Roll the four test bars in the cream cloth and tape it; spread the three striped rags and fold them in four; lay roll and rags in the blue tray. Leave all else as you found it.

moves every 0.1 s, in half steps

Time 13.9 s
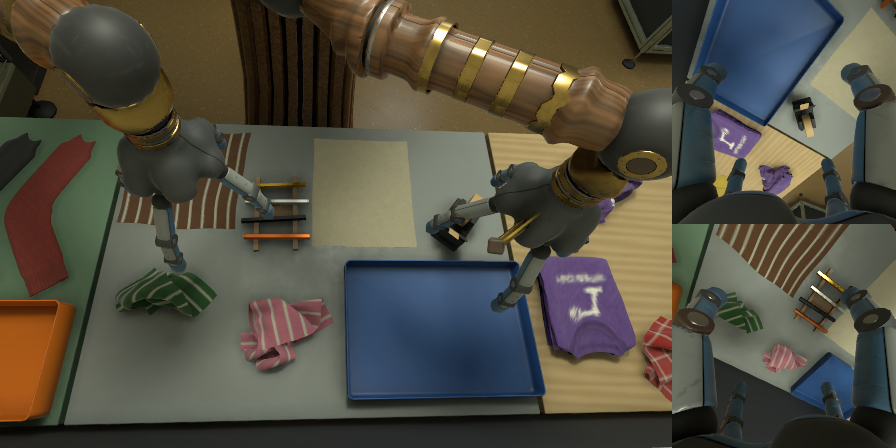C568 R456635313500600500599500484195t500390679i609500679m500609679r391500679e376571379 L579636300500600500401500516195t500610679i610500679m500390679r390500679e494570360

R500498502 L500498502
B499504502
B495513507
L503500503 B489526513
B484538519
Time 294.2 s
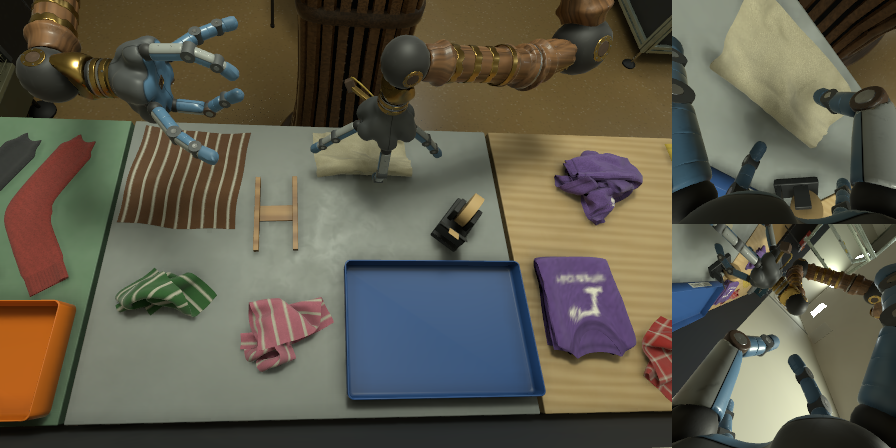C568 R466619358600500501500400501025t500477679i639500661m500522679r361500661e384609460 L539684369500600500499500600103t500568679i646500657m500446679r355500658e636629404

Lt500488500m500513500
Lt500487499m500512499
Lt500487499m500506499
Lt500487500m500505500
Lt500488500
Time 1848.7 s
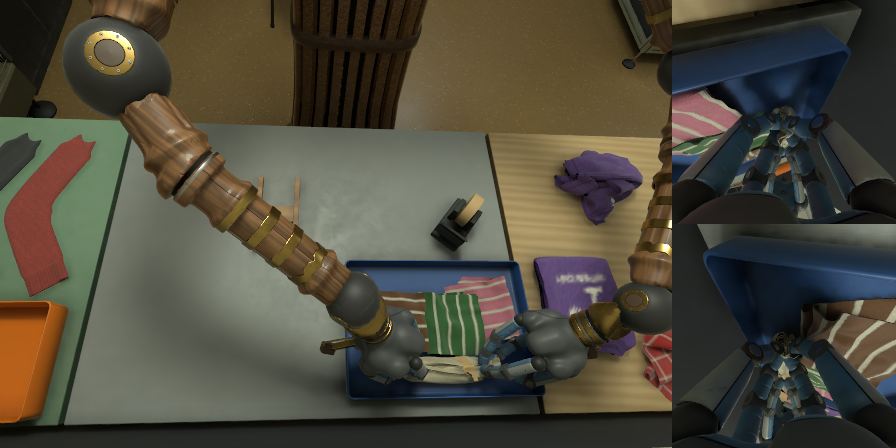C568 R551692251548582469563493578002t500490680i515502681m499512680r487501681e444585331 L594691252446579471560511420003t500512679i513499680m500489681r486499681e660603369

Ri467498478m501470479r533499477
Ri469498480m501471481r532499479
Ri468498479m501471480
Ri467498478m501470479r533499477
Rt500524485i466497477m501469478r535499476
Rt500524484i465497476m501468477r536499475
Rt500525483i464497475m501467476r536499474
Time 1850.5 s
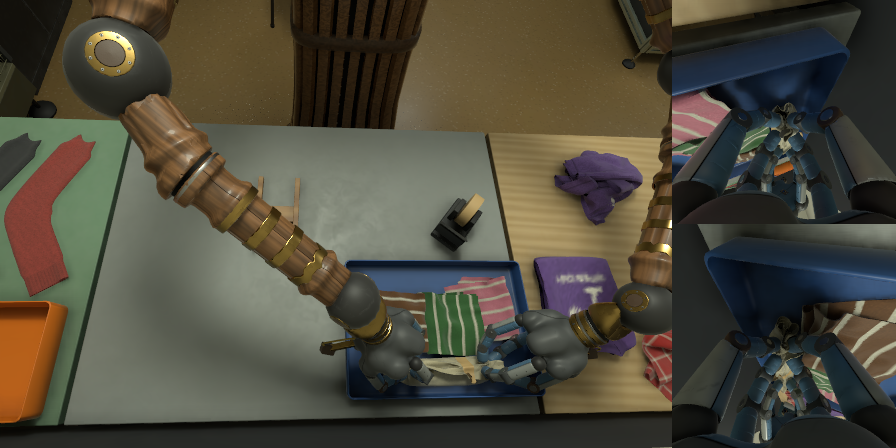C568 R551692251548582469563493577017t500481677i517500676m500518676r482500676e444585331 L595691252446579471560511420020t500520678i520500678m500481677r480500677e661603369

Rt500505497i493500496m500493496r507500496 Lt500494497i490500495m500509495r509500495
R497494503t500502499i496500498m500496498r502501499 L499494502i495500498m500504498r504500498
Rt500501500i498500499m500498499r500501500 Lt500499500i498500499m500502500r502500500
Rt500500501i499500500m500499500r499501501 Lt500501501i500500501m501500501r499500501
Rt500499501i500500501m500500501r498501502 Lt500502501i502500501m501498501r498500501
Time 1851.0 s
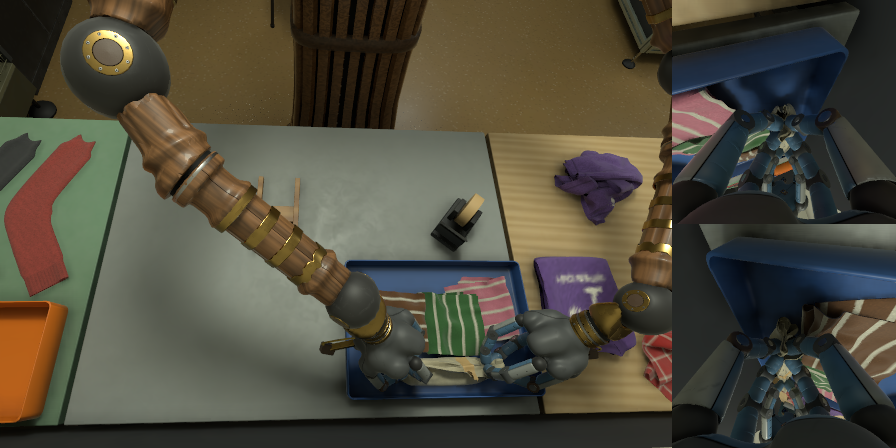C568 R551691251548582469563493577010t500484676i513500675m500514675r487499674e444585331 L595690252446579471560511420009t500516676i514500675m500487675r486500675e661603369

Ri502500501m500501501r497501502 Lt500502501i502500501m500497501r497500501
Rt500499501i502500502m500502502r497500503 Lt500502501i503500501m500497502r496500502
Rt500499501i503500502m500502502r497500502 Li503500502m500497502
Rt500498501m500503502r497500502 Lt500501501i503500502m500497502r497500502
Rt500499501 Lt500501501
Ri501500501 Lt500501501i502500501m500498501r498500501
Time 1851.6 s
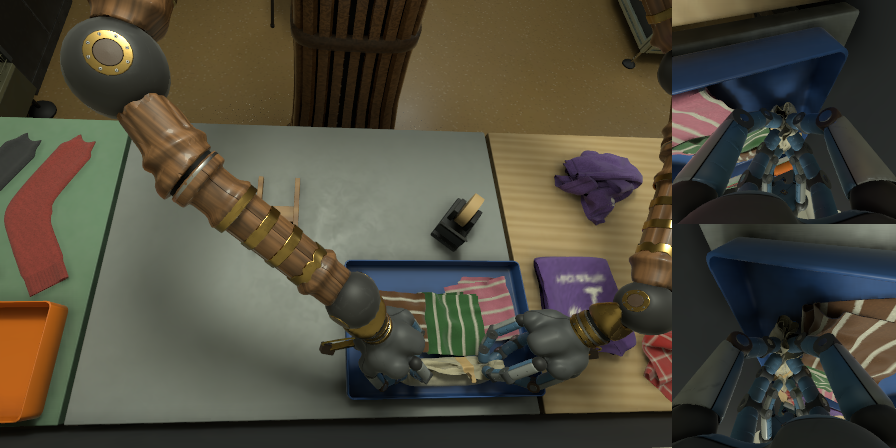C568 R551691251548582469563493577016t500481678i517500677m500517678r482500678e444585331 L595690251446579471560511420017t500519678i518500678m500482678r481500677e661603369

Ri501500501
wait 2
R497496503i501500500 L498496504
R494496504t500498500i503500500m500503501r497500501 L501494503t500502501i502500501m500498501r498500501
R490494502t500495500i506500501m500506501r494500501 L503492503t500505501i505500501m500494501r495500501
R490494504t500493500i508500501m500508501r492500501 L503490503t500507501i507500501m500493501r494500501
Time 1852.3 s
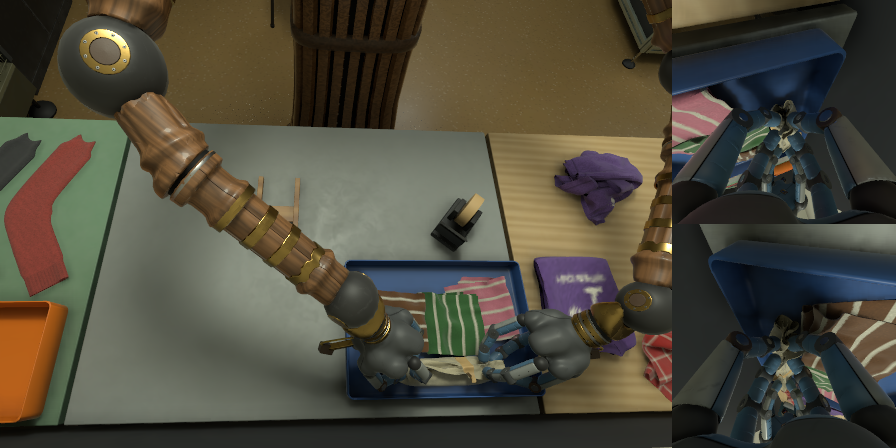C568 R550691251548582469563493577021t500479679i520500678m500520678r479500678e443585332 L595690252446579471560511421022t500521679i521500679m500479679r478500678e661603369

R490492504t500494500m500507500 L506488502t500505500i506500500m500494500
R490490504 L506488502r497500500
R488490504m500502500 L505488504
R488490504 L505488504t500501500
R488490504 L505486504
